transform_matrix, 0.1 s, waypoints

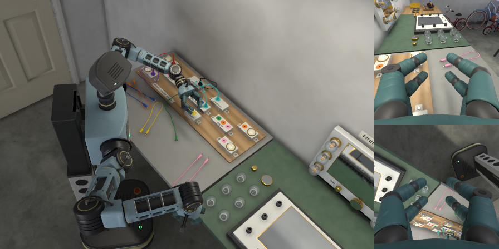R 310 -439 303, 5 12 -99, -92 40 0, 31, tips 19 -24 131, 19 24 131, -19 24 131, -19 -24 131. L 458 157 186, 34 -89 -30, -93 -36 0, 30, tips 19 23 131, 19 -23 131, -19 -24 131, -19 23 131. Base. Camera 137 -934 1500, 16 60 -79, 98 -17 7
right matrix: -0.398 -0.916 0.051 0.310 -0.907 0.401 0.125 -0.439 -0.135 0.003 -0.991 0.303; gripper: 0.031; thumb: 0.019 -0.024 0.131; index: 0.019 0.024 0.131; middle: -0.019 0.024 0.131; ring: -0.019 -0.024 0.131
left matrix: 0.105 -0.934 0.341 0.458 -0.282 -0.357 -0.891 0.157 0.954 -0.002 -0.301 0.186; gripper: 0.030; thumb: 0.019 0.023 0.131; index: 0.019 -0.023 0.131; middle: -0.019 -0.024 0.131; ring: -0.019 0.023 0.131
base: 0.000 0.000 0.000

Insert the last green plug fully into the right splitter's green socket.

right matrix: -0.389 -0.920 0.052 0.309 -0.910 0.393 0.132 -0.440 -0.142 0.004 -0.990 0.303; middle: -0.019 0.024 0.130
left matrix: 0.038 -0.995 0.091 0.404 -0.370 -0.098 -0.924 0.151 0.928 0.001 -0.372 0.161; index: 0.019 -0.024 0.131; ring: -0.019 0.024 0.131
